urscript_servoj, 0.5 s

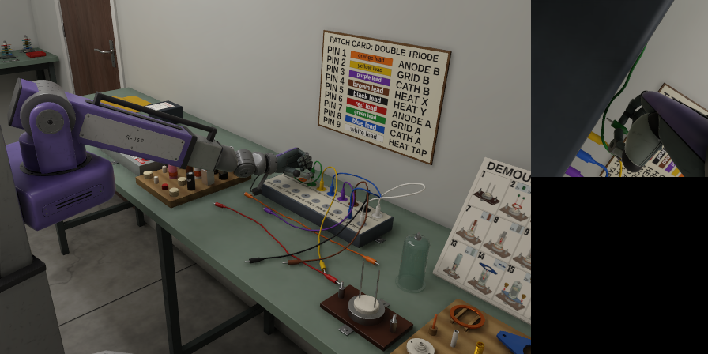R joints 24 65 68 -152 -19 71, 673 -350 82, 33 -93 -17, 94 33 0, 0, tips 18 37 104, 19 59 104, 7 33 75, -8 29 67, -17 31 60. Torso joints 714. Base. Camera -468 -1060 708, 71 56 -43, 63 -78 1
servoj([0.4234, 1.1346, 0.068, -2.6594, -0.3307, 1.2396])
rq_move(255)
set_thumb([0.018, 0.037, 0.104])
set_index([0.019, 0.059, 0.104])
set_middle([0.007, 0.033, 0.075])
set_ring([-0.008, 0.029, 0.067])
set_little([-0.017, 0.031, 0.060])
set_torso([0.714])
set_base([0.000, 0.000, 0.0000])

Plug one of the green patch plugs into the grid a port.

servoj([0.4255, 1.1142, 0.073, -2.6896, -0.3475, 1.2706])
set_thumb([0.019, 0.040, 0.102])
set_index([0.020, 0.055, 0.102])
set_ring([-0.008, 0.029, 0.066])
set_little([-0.016, 0.031, 0.061])
